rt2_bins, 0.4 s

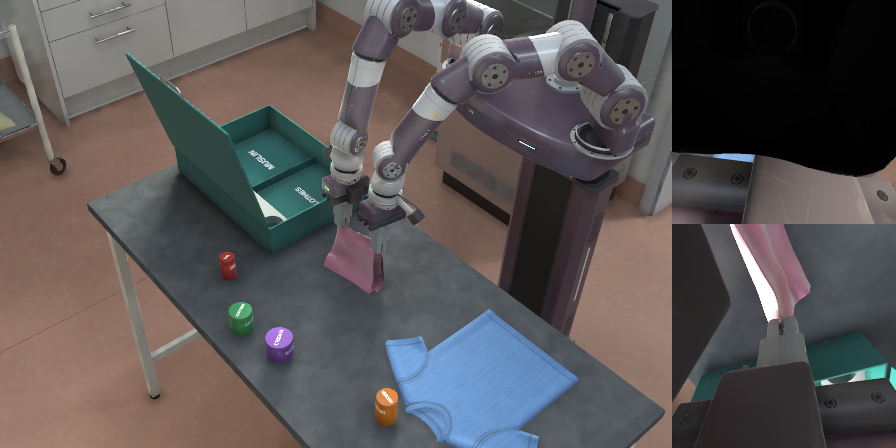R 483 -158 122, 8 0 -100, 99 -8 8, 3. L 477 -41 125, 9 0 -100, -99 8 -9, 3. Base. Camera 1356 885 1317, -47 -58 -66, -77 64 0

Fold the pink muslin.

0 107 128 109 128 122 128 255 106 128 108 129 122 128 243 128 128 128
